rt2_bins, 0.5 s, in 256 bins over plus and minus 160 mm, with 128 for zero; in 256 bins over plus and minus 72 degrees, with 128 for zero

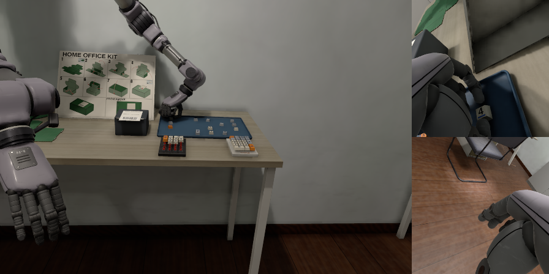R 611 -158 93, 0 0 -100, 100 0 0, 96, tips 15 -12 123, 26 105 124, 5 106 125, -16 106 122, -40 102 103. L 123 531 6, 0 0 -100, 45 89 0, 11, tips 16 -28 109, 22 -64 110, 5 -43 74, -11 -40 66, -27 -38 59. Base. Camera 1139 -298 460, -64 67 -38, 70 71 6

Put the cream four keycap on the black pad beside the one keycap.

0 128 128 128 128 128 128 0 128 128 128 128 128 128 128 128 128 128 128 128 128 128 128 127 129 127 128 128 128 251 128 126 128 128 133 128 128 128 128 128 128 128 128 128 128 128 128 128
